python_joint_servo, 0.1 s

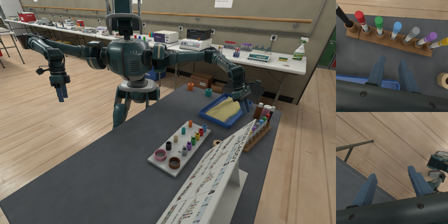R joints 127 57 -117 117 -79 80 -54, 428 -243 913, 18 0 -98, -92 -35 -17, 60. L joints 69 101 -72 87 76 -64 39, 366 709 864, 33 38 -87, 76 -66 0, 27. Torso joints 256. Base. Camera 1140 371 1333, -83 -8 -55, -10 99 1
right.servo_j([2.215, 0.990, -2.045, 2.046, -1.378, 1.389, -0.950])
right.gripper.move(0.060)
left.servo_j([1.209, 1.769, -1.250, 1.510, 1.319, -1.119, 0.686])
left.gripper.move(0.027)
torso.move(0.256)
base.move(0.000, 0.000, 0.000)

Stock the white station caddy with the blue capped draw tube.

left.servo_j([1.205, 1.720, -1.240, 1.420, 1.321, -1.111, 0.640])
